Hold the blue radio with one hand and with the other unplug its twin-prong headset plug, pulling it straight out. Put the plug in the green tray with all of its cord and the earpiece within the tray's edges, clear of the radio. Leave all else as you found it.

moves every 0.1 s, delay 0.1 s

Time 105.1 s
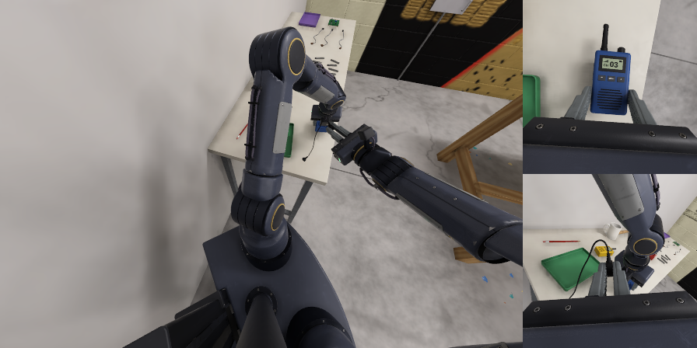C560 R554605354464524590580459543009e579545237 L570650404514591539598492484055e510549345

R493493491499504507500 L504510506506485506500
L505515506505488504500
L504518504503492503500
L502516502502495502521
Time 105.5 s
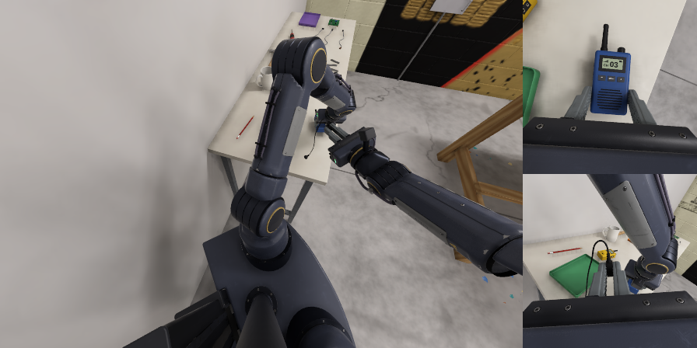C560 R552603352466523591584465541009e578544235 L572655407501589546600499500055e519552345

L500509500
hold
hold
hold
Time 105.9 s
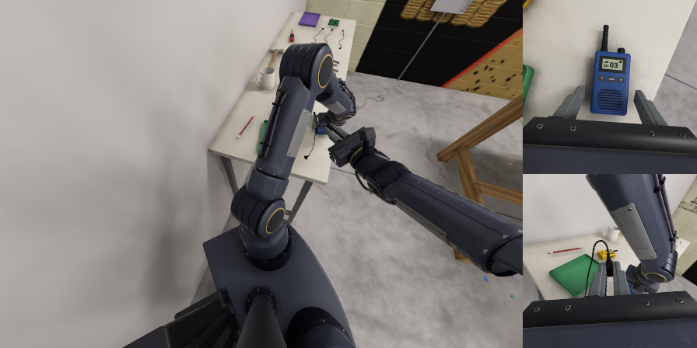C560 R552603352465523591584464541009e578544235 L572658407499588547600500503076e523555346

hold
hold
hold
L499485497
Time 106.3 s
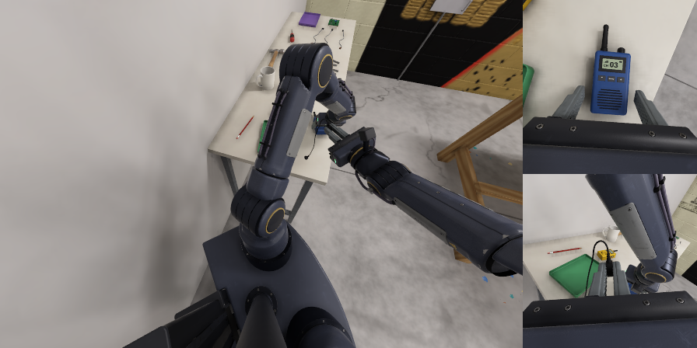C560 R552603352465523591584464541009e578544235 L572658407499588547600500503076e523555346

L497470496
L489457495
L477454494
L468453494501501500500
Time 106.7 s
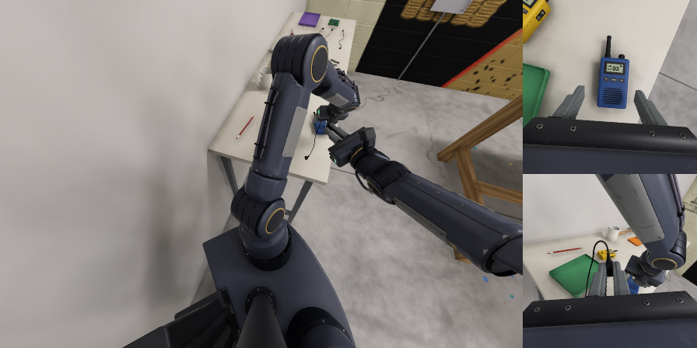C560 R552603352465523591584465541009e578544235 L567644405499588547600500503076e515547341

L464455494
L462456494501500500500
R499499500 L461455495501500500500
R495499508 L462457494
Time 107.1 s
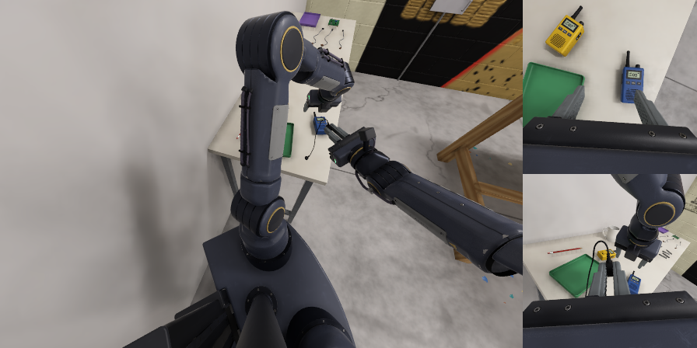C560 R552603352465523591584464541009e578544235 L553625404500587549600499501076e500537330

R490499519 L461457494501500500500
R486499529500500501500 L461456494501500500500
R484499534 L461457495501500500500
R482499540501501501500 L462457495501501500500
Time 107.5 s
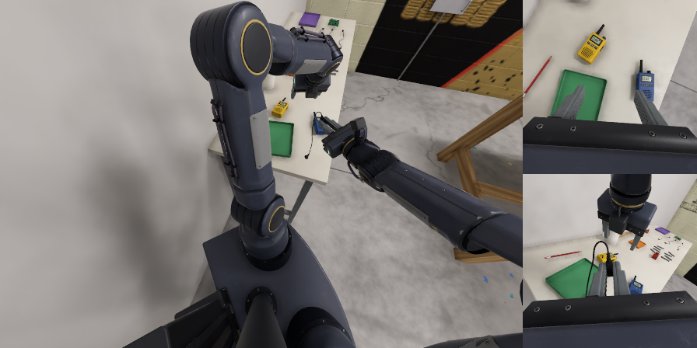C560 R547603363465523591584465541009e576548244 L537608402500587550600499501076e487531317

R479499546 L461456494
R477499549 L462457494501500500500
R477499551500501501500 L462456494502500500500
R478500549 L466461494
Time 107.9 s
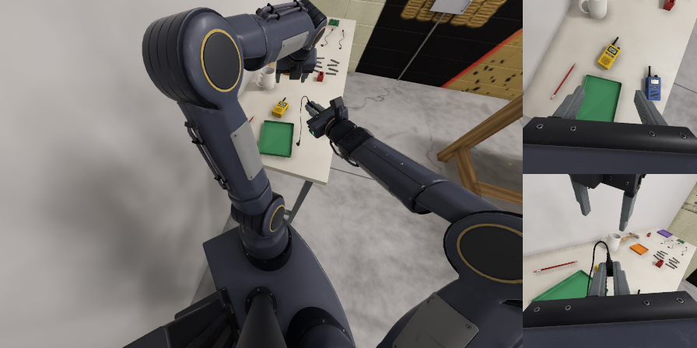C560 R539603381465522591585466541009e573556255 L523592400501586551600499500076e480530307

R479502549 L471466495
R481504544500501500500 L482480497
R483503538
R486502530501501501500
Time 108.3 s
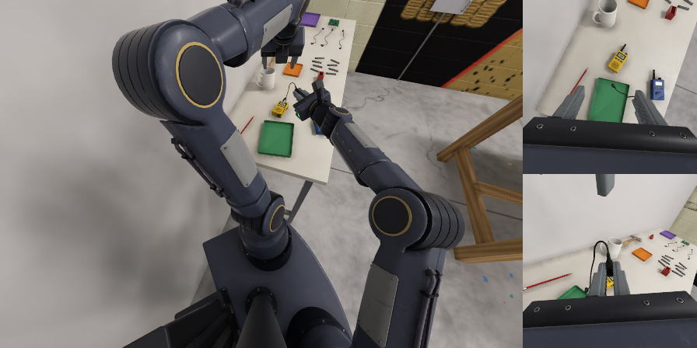C560 R531605400466523591585467540009e559569270 L513581399501586551600499500076e475530299

R488502522 L500499498501500500500
R493501512 L500499498
R496499503
hold
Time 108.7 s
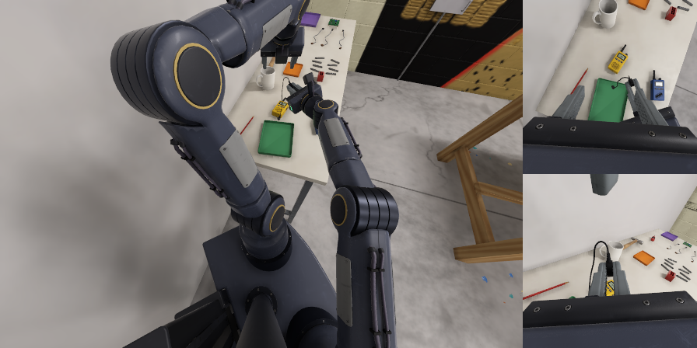C560 R527606409466522592586467539009e547582277 L514582398501585552600499500076e475530299

hold
hold
hold
hold
